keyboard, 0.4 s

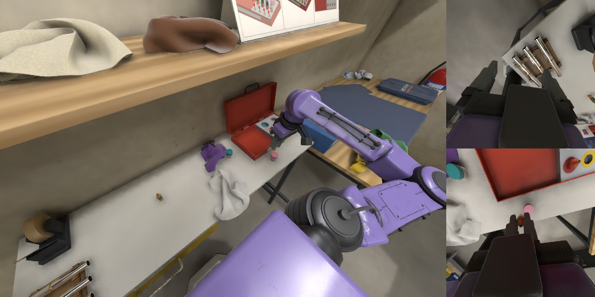R 216 444 422, -9 99 13, 85 1 53, 16. L -465 433 -101, 1 100 0, 21 0 98, 94. Base. Head -38 48. Camera 555, 0 74 67, 100 0 0

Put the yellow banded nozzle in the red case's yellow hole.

R> d42 r3 w74 e1 x16
